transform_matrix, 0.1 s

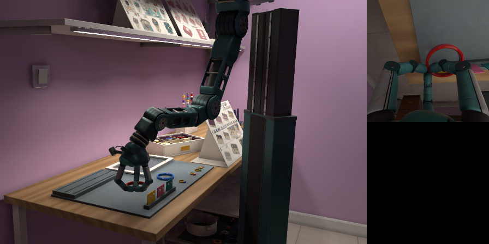R 517 202 70, 1 2 -100, -99 -14 -1, 6, tips 0 -11 136, 10 6 137, -10 5 136. Base. Camera 783 1263 489, -37 -91 -17, -93 37 2
matrix: 0.144 -0.990 0.009 0.517 -0.990 -0.143 0.018 0.202 -0.017 -0.012 -1.000 0.070; gripper: 0.006; thumb: 0.000 -0.011 0.136; index: 0.010 0.006 0.137; middle: -0.010 0.005 0.136
base: 0.000 0.000 0.000

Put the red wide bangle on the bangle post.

matrix: -0.006 -1.000 0.010 0.503 -1.000 0.007 0.024 0.171 -0.024 -0.010 -1.000 0.108; gripper: 0.000; thumb: 0.000 -0.008 0.134; index: 0.004 0.002 0.133; middle: -0.005 0.003 0.132
